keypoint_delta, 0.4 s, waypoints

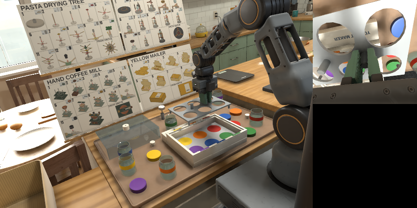R 164 413 909, 0 100 1, 89 0 45, 13. Base. Camera 552, -5 41 91, 99 13 0

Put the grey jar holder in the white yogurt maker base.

R501513391508501502496501496 B500500500
